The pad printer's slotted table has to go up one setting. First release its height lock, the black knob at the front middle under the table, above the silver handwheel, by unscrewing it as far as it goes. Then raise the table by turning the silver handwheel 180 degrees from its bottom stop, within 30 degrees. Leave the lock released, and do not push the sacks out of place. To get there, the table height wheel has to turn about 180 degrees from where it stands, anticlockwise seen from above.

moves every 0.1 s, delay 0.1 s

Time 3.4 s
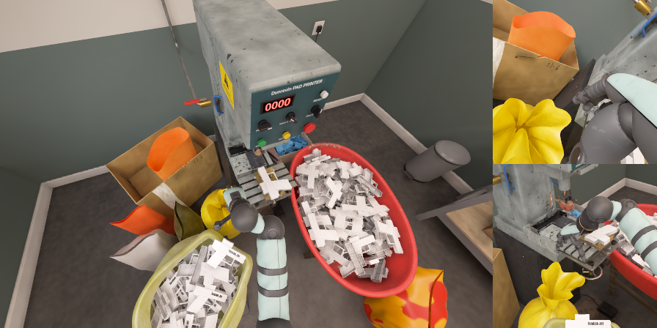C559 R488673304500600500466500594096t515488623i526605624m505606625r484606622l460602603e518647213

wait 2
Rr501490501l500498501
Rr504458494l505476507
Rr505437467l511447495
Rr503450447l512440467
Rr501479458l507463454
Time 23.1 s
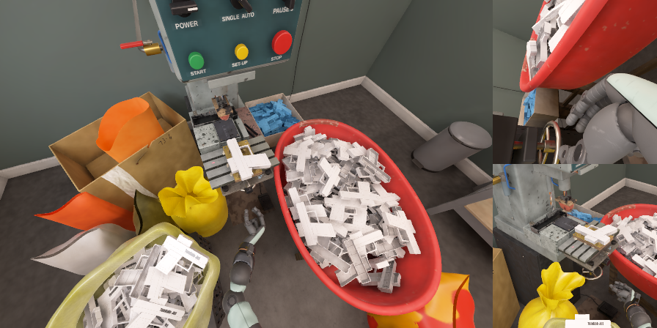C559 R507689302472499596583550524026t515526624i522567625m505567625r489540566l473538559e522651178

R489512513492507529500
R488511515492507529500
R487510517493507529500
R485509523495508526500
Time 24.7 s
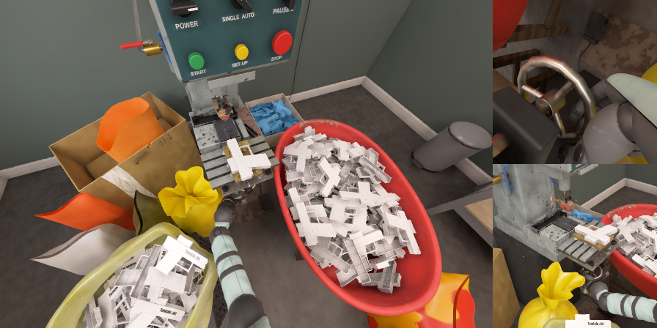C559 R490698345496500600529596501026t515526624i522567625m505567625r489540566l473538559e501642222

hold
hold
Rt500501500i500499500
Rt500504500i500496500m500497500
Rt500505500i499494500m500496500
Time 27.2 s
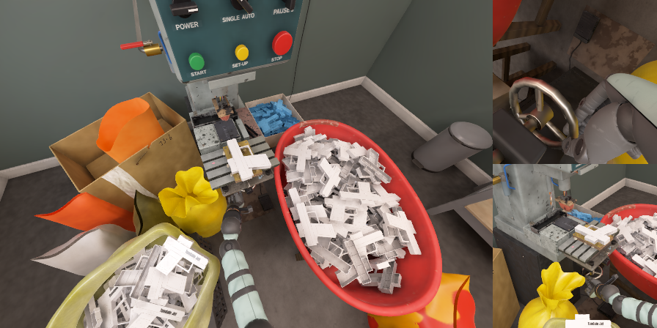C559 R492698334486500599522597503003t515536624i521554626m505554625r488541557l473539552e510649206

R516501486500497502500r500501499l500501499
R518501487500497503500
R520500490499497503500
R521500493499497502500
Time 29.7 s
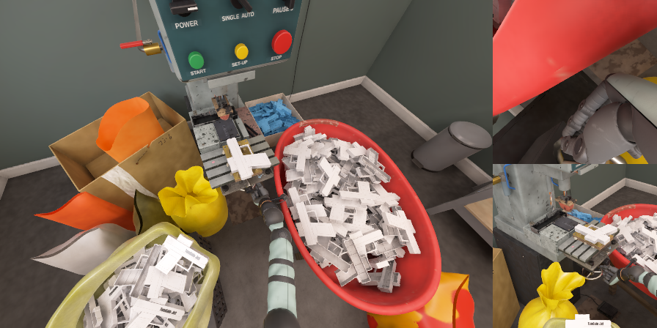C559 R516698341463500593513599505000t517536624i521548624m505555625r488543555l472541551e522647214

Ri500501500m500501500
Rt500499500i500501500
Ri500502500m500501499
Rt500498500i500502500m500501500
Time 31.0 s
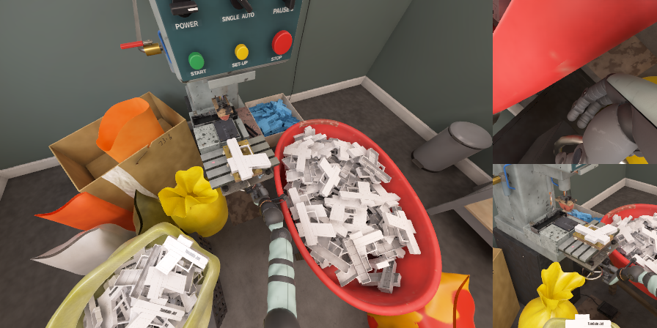C559 R516698341463500593513599505041t515518625i523574625m505574625r489540565l473538559e522647214

Rt500501500
R501500499
hold
R502500495
R504500488
R506500476
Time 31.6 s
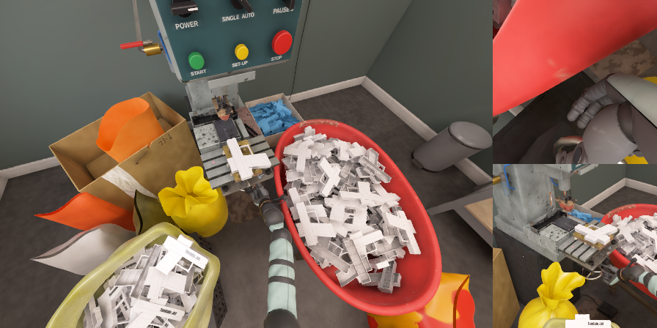C559 R517698339463500593513599505039t515520625i523574625m505574625r489540566l473538559e522648211

R507499465
R505498456
R502497452
R499497455
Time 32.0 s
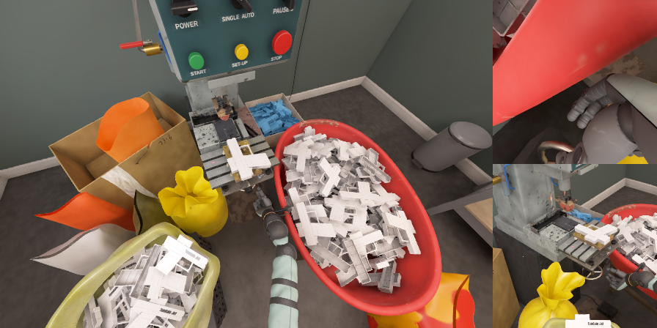C559 R519697323463500593513599505039t515520625i523574625m505574625r489540566l473538559e519651192

R497497463
R498497478
R499499492
hold
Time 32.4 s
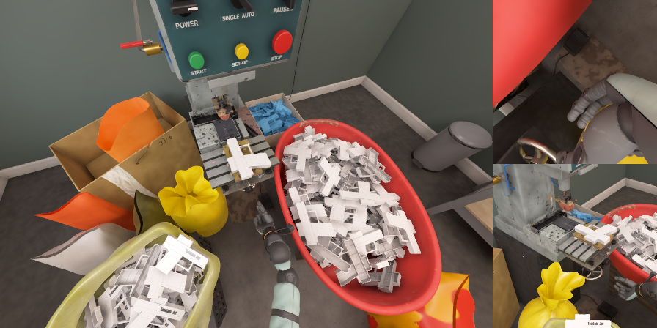C559 R518696309463500593513599505039t515520625i523574625m505574625r489540566l473538559e517651182

hold
hold
hold
hold
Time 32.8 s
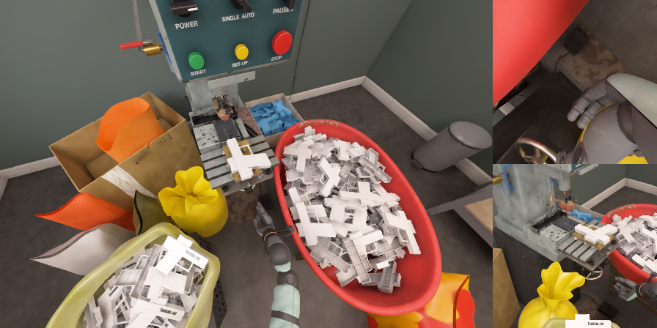C559 R518696309463500593513599505039t515520625i523574625m505574625r489540566l473538559e516651182

hold
hold
hold
hold
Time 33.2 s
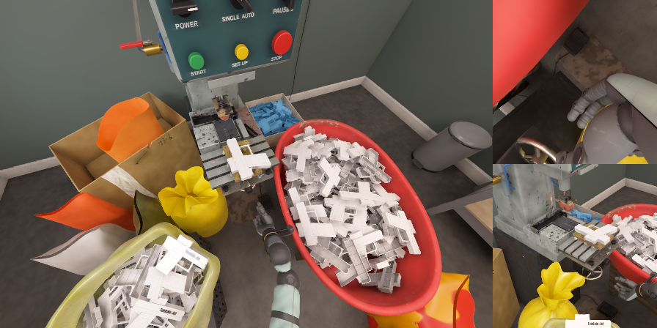C559 R518696309463500593513599505039t515520625i523574625m505574625r489540566l473538559e517651182

hold
hold
hold
hold
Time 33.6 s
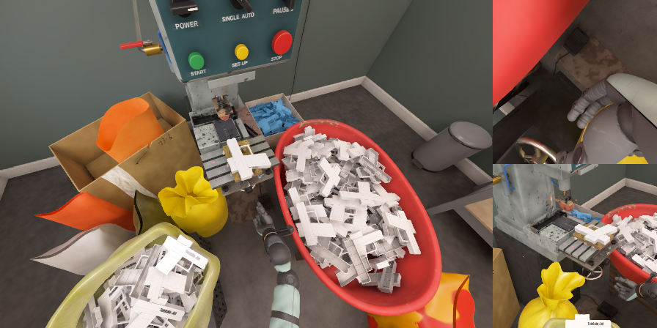C559 R518696309463500593513599505039t515520625i523574625m505574625r489540566l473538559e517651182

done
